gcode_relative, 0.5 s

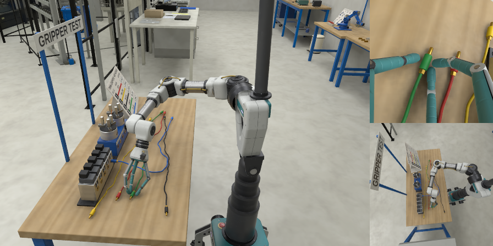R 562 93 16, 25 54 -80, 94 -33 6, 18, tips 0 -29 199, 7 4 199, -8 4 199. Base. Camera 386 1064 917, -6 -87 -49, -100 6 1

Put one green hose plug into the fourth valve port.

G91 G1 X-0.4 Y0.3 Z-3.2 A0.0 B0.0 C0.0 S21.6
M100 (thumb) 0.0 -1.7 0.9
M100 (middle) -4.0 0.0 1.4
